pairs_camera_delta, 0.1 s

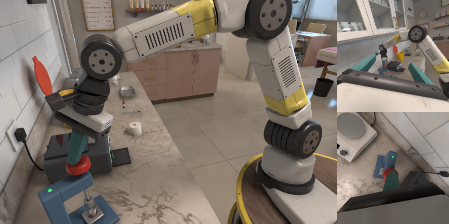R -230 112 488, -38 85 38, -89 -44 10, 0. L 274 -34 216, -79 -23 57, 58 4 82, 110. Camera 583, 0 -88 -48

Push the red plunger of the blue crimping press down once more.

R: position x=+0 y=-25 z=-14 rotation rx=-0.4 ry=+0.2 rz=-0.6 | L: position x=+0 y=+0 z=+0 rotation rx=+0.0 ry=+0.0 rz=+0.1
